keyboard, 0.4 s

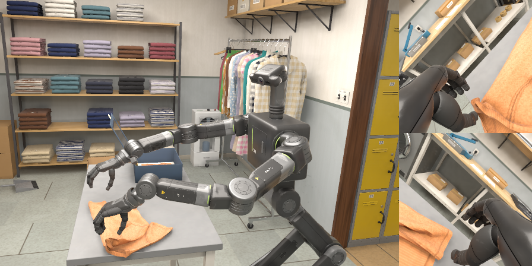R -422 627 1374, -28 95 -14, -85 -32 -41, 60, tips 15 9 124, 21 84 125, 4 85 125, -12 85 122, -28 87 109. L -281 628 1024, -15 99 0, 99 15 -7, 42, tips 15 -18 124, 21 -75 125, 4 -76 126, -13 -76 122, -27 -78 109. Base. Camera 713, 1 26 97, 100 -4 0

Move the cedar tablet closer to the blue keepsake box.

R> d21 f1 w9 i1 e6 l4 L> d10 r21 w7 q1 l1 x1
